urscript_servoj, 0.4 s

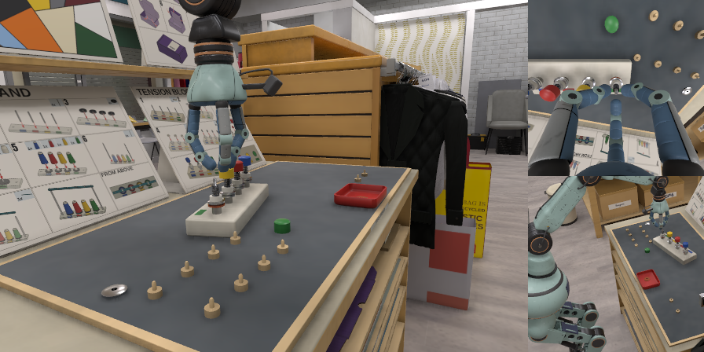R joints -4 31 74 -1 63 -72, 566 46 126, -1 1 -100, 23 97 0, 18, tips 0 -17 146, 15 9 146, -14 8 146. Torso joints 156. Base. Camera 228 502 221, 48 -85 -21, -87 -49 -4
servoj([-0.0770, 0.5488, 1.2997, -0.0095, 1.1032, -1.2564])
rq_move(224)
set_thumb([0.000, -0.017, 0.146])
set_index([0.015, 0.009, 0.146])
set_middle([-0.014, 0.008, 0.146])
set_torso([0.156])
set_base([0.000, 0.000, 0.0000])

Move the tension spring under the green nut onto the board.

servoj([-0.0822, 0.5800, 1.2331, -0.0094, 1.1337, -1.2517])
rq_move(221)
set_thumb([0.000, -0.017, 0.147])
set_middle([-0.015, 0.009, 0.147])
set_base([0.000, 0.000, 0.0001])
